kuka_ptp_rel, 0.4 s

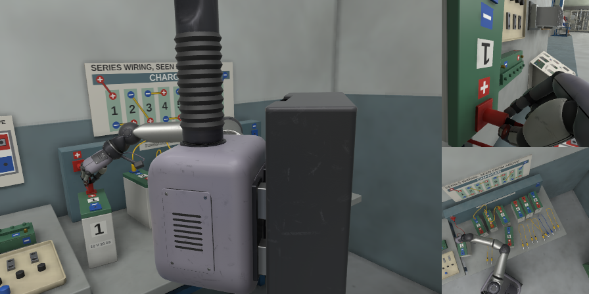R joints 99 80 81 98 -74 -40 -71, 557 -315 197, 57 -22 -79, 37 93 1, 2, tips 8 28 103, 13 49 106, 6 37 55, -8 34 50. Torso joints 704. Base. Camera -119 422 503, 31 -92 -22, -95 -31 -4

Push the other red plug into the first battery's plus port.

PTP_REL {A1 1.46, A2 0.40, A3 0.64, A4 0.73, A5 -0.53, A6 -1.84, A7 1.28}
GRIP(0.0)
SET_thumb({thumb_x -8.7, thumb_y -9.8, thumb_z 2.9})
SET_index({index_x -2.0, index_y 11.9, index_z 4.2})
SET_middle({middle_x 0.1, middle_y 0.2, middle_z 0.2})
SET_ring({ring_x 0.0, ring_y 0.1, ring_z -0.4})
